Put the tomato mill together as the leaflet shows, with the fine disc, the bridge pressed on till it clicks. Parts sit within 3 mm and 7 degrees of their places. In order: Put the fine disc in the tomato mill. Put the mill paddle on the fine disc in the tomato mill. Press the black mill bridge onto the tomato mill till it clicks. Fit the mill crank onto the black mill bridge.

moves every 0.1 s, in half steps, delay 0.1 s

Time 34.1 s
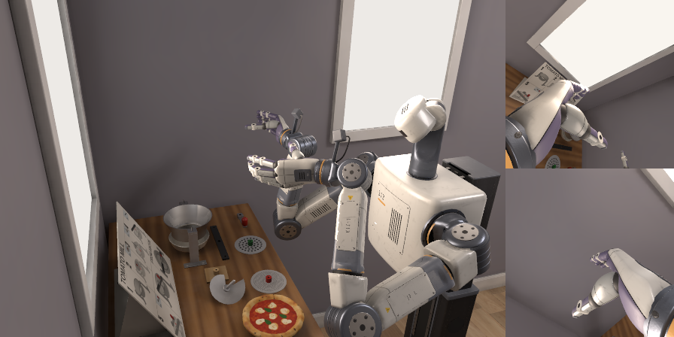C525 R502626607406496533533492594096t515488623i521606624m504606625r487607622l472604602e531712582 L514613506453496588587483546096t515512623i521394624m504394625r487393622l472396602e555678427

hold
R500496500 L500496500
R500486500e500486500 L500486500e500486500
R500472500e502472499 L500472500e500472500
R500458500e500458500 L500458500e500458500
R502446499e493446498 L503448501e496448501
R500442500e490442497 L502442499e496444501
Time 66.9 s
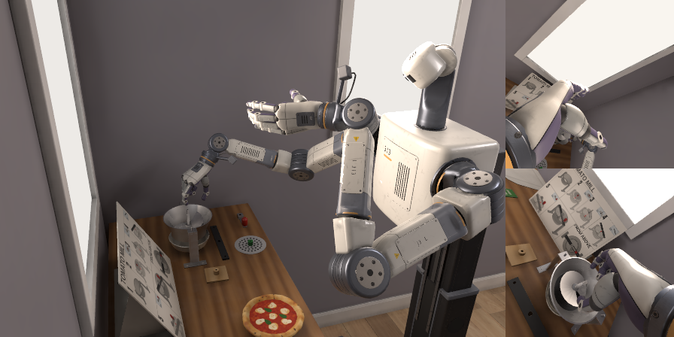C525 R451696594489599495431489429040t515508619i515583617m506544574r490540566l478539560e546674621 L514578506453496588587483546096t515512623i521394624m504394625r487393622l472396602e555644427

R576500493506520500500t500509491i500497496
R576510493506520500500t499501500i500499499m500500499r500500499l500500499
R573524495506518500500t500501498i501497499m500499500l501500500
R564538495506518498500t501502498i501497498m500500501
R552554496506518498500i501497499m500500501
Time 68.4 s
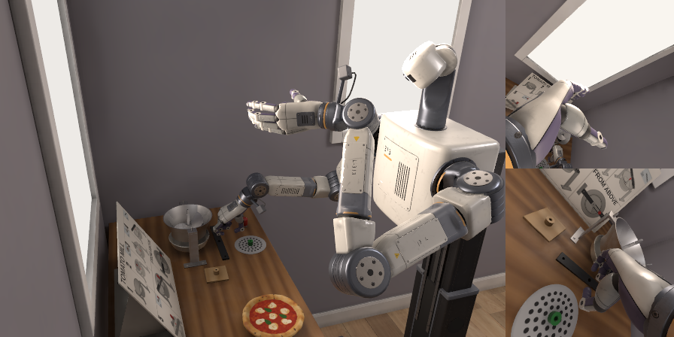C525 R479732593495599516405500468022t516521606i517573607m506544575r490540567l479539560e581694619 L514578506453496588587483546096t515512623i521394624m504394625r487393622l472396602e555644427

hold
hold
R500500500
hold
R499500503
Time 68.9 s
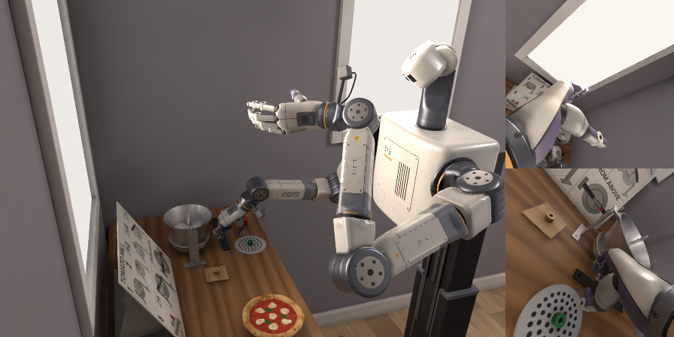C525 R479735593495598517405500470022t516521606i517573607m506544575r490540567l479539560e582695617 L514578506453496588587483546096t515512623i521394624m504394625r487393622l472396602e555644427

R493496522497500499500
R485494546493502498500
R476492573489502498500
R470492588486500497500
R469494595483500495500e475470535
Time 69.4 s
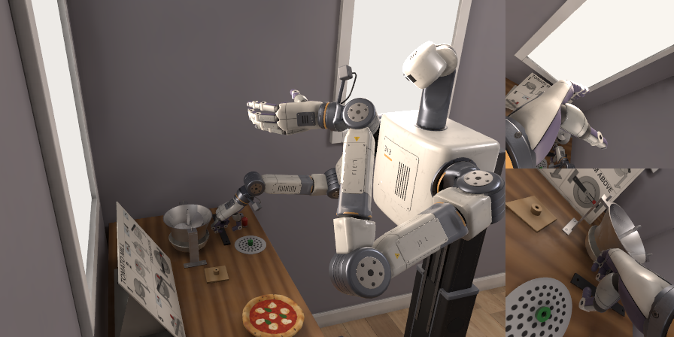C525 R476734602497599511405500470022t516521606i517573607m506544575r490540567l479539560e580692621 L514578506453496588587483546096t515512623i521394624m504394625r487393622l472396602e555644427

R470498592483500495500e471472526
R478508572488500496500
R483512551493500498500
R493512526496500500500
hold
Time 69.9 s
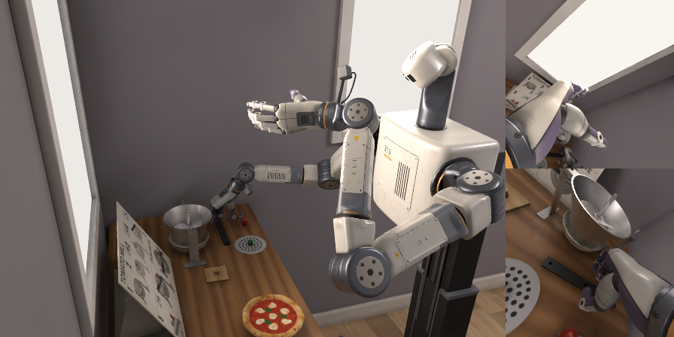C525 R470735620500600501405500470022t516521606i517573607m506544575r490540567l479539560e574686626 L514578506453496588587483546096t515512623i521394624m504394625r487393622l472396602e555644427

R500500500
hold
hold
R501514491507500502500
R505526483516500503500
R506538481521500505500
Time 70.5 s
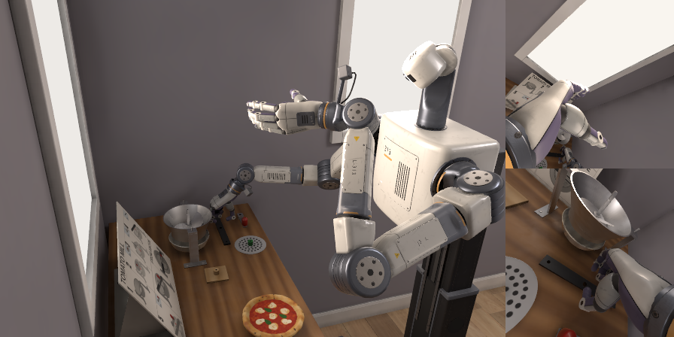C525 R470737620499600503405500470022t516521606i517573607m506544575r490540567l479539560e574686626 L514578506453496588587483546096t515512623i521394624m504394625r487393622l472396602e555644427

R505536483522500507500
R503542486517500505500t500503500i500497500m500500498r500500498l500500499
R502538493510500503500t501501500i499500500m500500499r500500499
R501528497t500503500i500498500
Rt500499500i500500501m500500501r500500501
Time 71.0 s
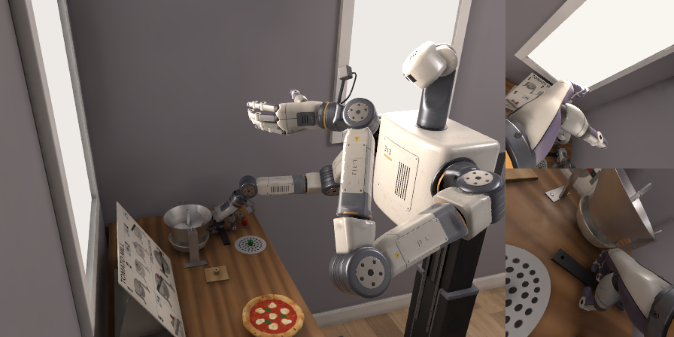C525 R470746617496599516405501470020t517522606i517572607m506544573r490540565l478539559e576690622 L514578506453496588587483546096t515512623i521394624m504394625r487393622l472396602e555644427

Rt500501500i500497500m500499500r500501500
Rt500503499i500495499m500500497r500500497l501501498
Rt501500500i500500501m500500501r500500501l501500500
Rt501504500i501496501m500500501r500500501
R500502500i500496501m500500502
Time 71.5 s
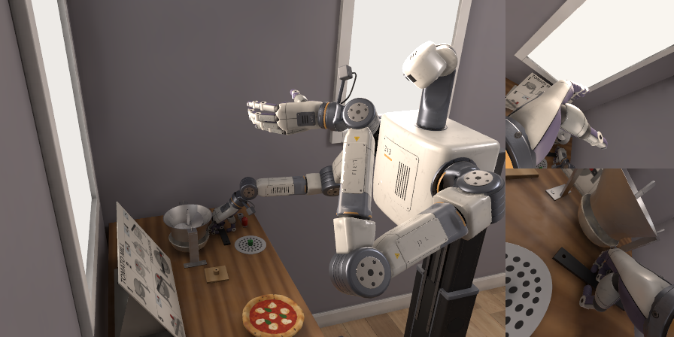C525 R470747617495599516405500470017t517524606i517568607m506543573r490540565l479539558e576690622 L514578506453496588587483546096t515512623i521394624m504394625r487393622l472396602e555644427

R500504500l500500501
Rt500503500i500495500
Rt500500499i500499500
Rt500505498i501495498m500500498r500500498l500501498
Rt501509496i502491496m500500497r500500497l500500497
R501504502t501510497i502490496m500500497l501500497
Rt501511496i502489496m500500497r500500497l501500497
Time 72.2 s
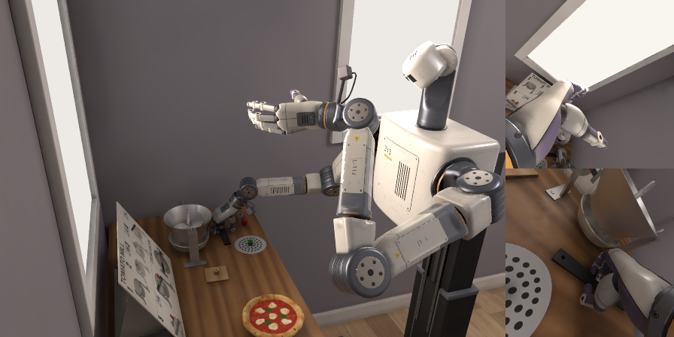C525 R470747617495599516405500470011t518528606i518565607m506543572r490540564l479539558e576690622 L514578506453496588587483546096t515512623i521394624m504394625r487393622l472396602e555644427

R503500501m500500497r500500497
R506484504m500500497l500500498
R510460511m500500497r500500497l500500498
R516426520t500507497i501492496m500500497l500500498
R519402523t500504499i500494498m500500497r500501497l500501498
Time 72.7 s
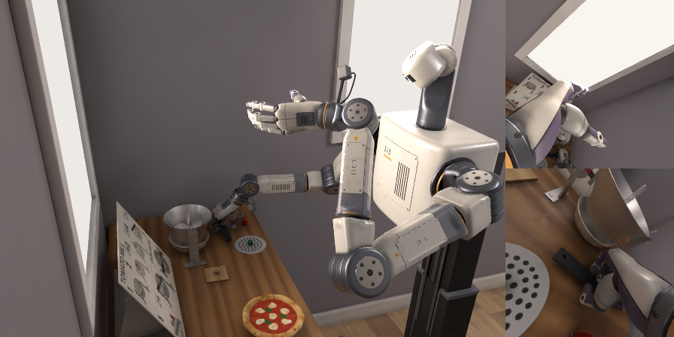C525 R472742619495599517405501470011t518528606i518565608m506543567r490540560l479539554e577689623 L513578506453496588587483546096t515512623i521394624m504394625r487393622l472396602e555644427

R514388514t500505498i501493497m500500497l500501498
R499386498503500501500t500506497i501492497r499501498
R475396473t500508496i502491496m500501498r499501498l500501499
R452410451t500509496i501490495l500501499
R435424434502500499500t500510496i502489495m500501499r500501499
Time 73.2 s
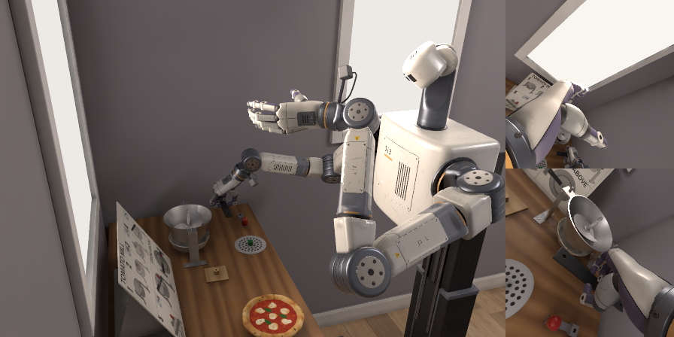C525 R471715618494598518405500470011t518528606i518565608m506544563r490541557l478541552e577682632 L514578506453496588587483546096t515512623i521394624m504394625r487393622l472396602e555644427

R430438426i502488494m500501499r500502499
R425452419503500501500e406496447
R423462418503500501500t500511495e408498436
R423476418503500501500t500507497i501492497
R427488423503500501500t500504498i501495498
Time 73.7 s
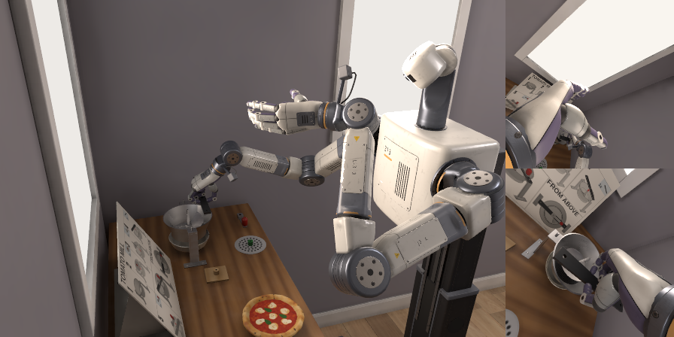C525 R453702599494598520405501470012t518528607i517565608m506545562r490543556l478541551e555680622 L514578506453496588587483546096t515512623i521394624m504394625r487393622l472396602e555644427

R449510442t500505497i501493497
R470524466t500506497i502492496
R490522489501500502500t500508497i502491496
R497508499t500504498i501494497
hold
